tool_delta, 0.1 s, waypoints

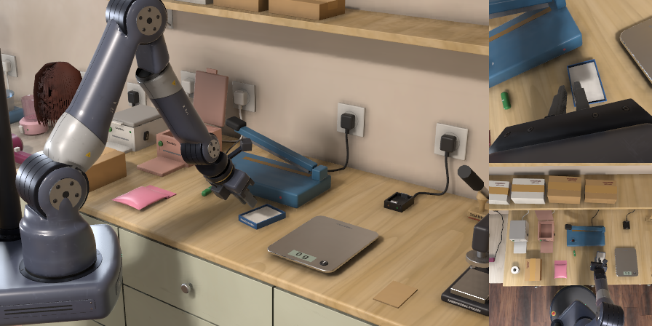R -1 776 1692, 46 77 44, 69 0 -72, 18. Camera 823, 0 37 93, 100 1 0

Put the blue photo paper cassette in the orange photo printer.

R500499527500500500500
